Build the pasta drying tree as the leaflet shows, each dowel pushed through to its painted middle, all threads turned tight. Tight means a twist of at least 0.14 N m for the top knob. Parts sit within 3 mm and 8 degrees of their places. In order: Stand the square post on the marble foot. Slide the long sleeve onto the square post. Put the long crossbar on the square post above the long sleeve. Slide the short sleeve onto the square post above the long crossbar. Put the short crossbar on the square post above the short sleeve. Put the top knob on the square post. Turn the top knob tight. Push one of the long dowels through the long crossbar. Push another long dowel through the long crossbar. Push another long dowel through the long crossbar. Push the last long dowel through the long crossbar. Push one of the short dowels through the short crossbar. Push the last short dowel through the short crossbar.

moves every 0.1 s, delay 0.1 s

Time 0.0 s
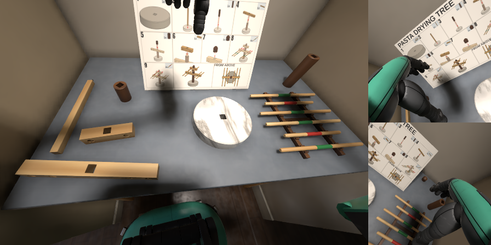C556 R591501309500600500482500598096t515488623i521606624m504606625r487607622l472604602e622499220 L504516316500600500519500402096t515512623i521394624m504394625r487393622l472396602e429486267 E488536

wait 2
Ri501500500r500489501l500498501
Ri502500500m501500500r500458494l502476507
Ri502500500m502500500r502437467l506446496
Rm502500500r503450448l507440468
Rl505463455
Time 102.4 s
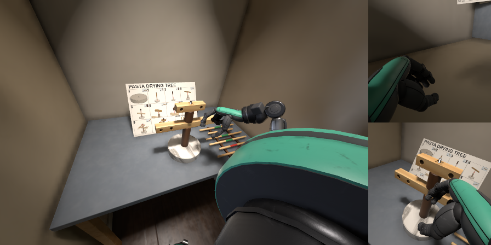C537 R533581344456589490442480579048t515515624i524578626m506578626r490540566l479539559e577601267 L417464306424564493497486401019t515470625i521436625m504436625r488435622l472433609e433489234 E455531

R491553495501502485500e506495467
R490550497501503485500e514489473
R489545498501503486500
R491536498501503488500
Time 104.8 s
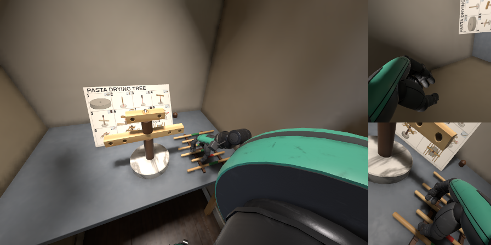C537 R528612342484598493443497582048t515515624i524578626m506578626r490540566l479539559e580598254 L418463306423564493497486401019t515470625i521436625m504436625r488435622l472433609e432489234 E455531

B496487500
B499493500
B503487500
B508474500
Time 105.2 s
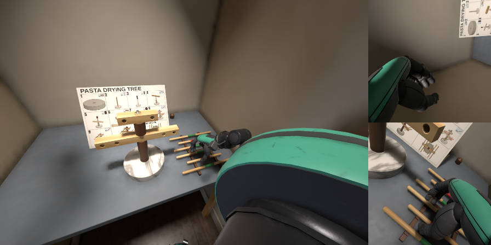C536 R528612342484599493443496582048t515515624i524578626m506578626r490540566l479539559e581598256 L417464306424564493497486401019t515470625i521436625m504436625r488435622l472433609e433489235 E455531

B512458500
B514449500
B514447499
B513454500
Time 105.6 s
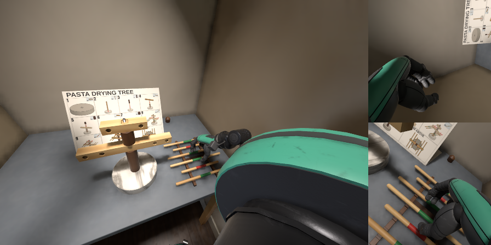C537 R528612341484598493443497582048t515515624i524578626m506578626r490540566l479539559e580598254 L418464307424564493497485401019t515470625i521436625m504436625r488435622l472433609e432489233 E455531

B509468500
B504485500
hold
hold
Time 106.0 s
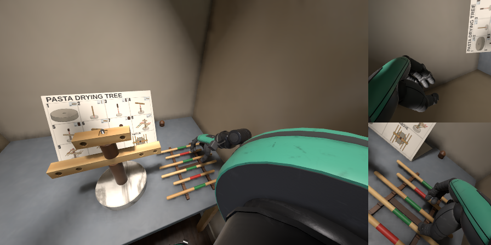C537 R528612342484598493443497582048t515515624i524578626m506578626r490540566l479539559e580598254 L417464307424564493497485401019t515470625i521436625m504436625r488435622l472433609e433489234 E455531

hold
hold
hold
hold
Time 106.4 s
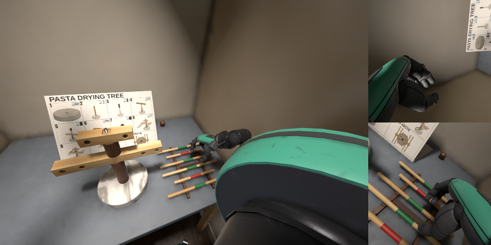C537 R528612342484599493443497582048t515515624i524578626m506578626r490540566l479540559e580598254 L417464306424564493497486401019t515470625i521436625m504436625r488435622l472433609e433489234 E455531

R500499499
hold
hold
hold
